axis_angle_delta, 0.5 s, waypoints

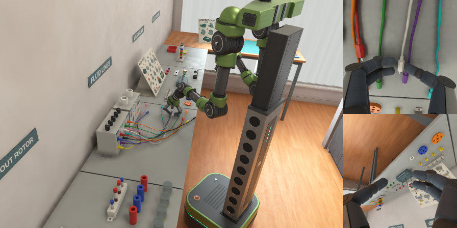R 399 -339 1087, 47 6 -88, 17 97 16, 47, tips 0 -33 130, 12 32 131, -12 31 130. L 459 122 860, 0 -4 -100, 87 49 -2, 17, tips 0 18 129, 12 -16 130, -12 -16 130. Base. Camera -547 1418 1895, 52 -67 -53, -76 -65 7

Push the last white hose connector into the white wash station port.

right position: -0.1 0.0 0.0; gripper: 4.7; thumb: 0.0 -0.1 0.0; index: 0.0 0.0 0.0; middle: 0.0 0.0 0.0
left position: -1.3 -0.6 -0.5; rotation: -0.59 -0.76 0.26 1.4; gripper: 1.8; thumb: 0.0 0.0 0.0; index: 0.0 0.0 0.0; middle: 0.0 0.0 0.0
base: 0.0 0.0 0.0
